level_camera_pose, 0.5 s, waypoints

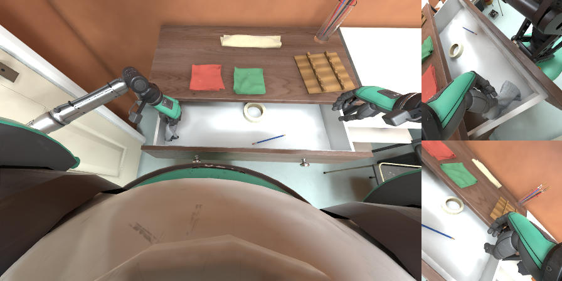R 424 411 241, -1 100 5, -19 -5 98, 22, tips 15 28 124, 21 65 125, 4 65 125, -12 66 122, -27 68 109. L -178 527 266, -33 94 1, -94 -33 6, 0, tips 15 -39 124, 21 -54 125, 4 -52 125, -13 -47 122, -28 -50 109. Base. Head 6 66. Camera 641, -1 94 33, 100 1 0
R606603310499600505481495598022t500500500i500500500m500500500r500500500l500500500 L455632317467594501406467506000t500500500i500500500m500500500r500500500l500500500 B500500500 E500500

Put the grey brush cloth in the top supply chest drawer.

R606603310499600505481495598023i500501500m500501500r499500500 L473647316469595501405469505000t501490497i500505498m500503499r500499500
